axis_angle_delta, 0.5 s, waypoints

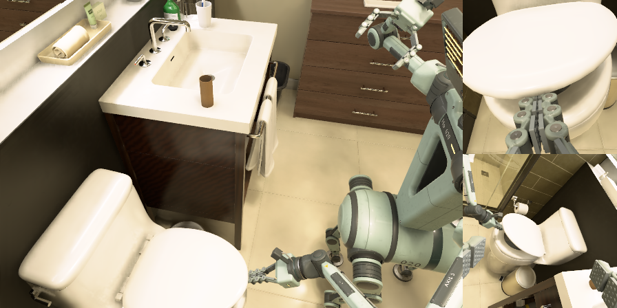R 335 -128 1185, 54 70 -47, 83 -37 41, 116. L 570 301 615, 80 10 -59, 13 -99 0, 0. Camera 537 691 1598, 15 -67 -73, -98 -22 0

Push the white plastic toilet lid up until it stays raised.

right position: 0.0 0.0 0.0
left position: 6.3 -0.3 11.6; rotation: 0.15 -0.98 -0.10 5.3; gripper: 0.0
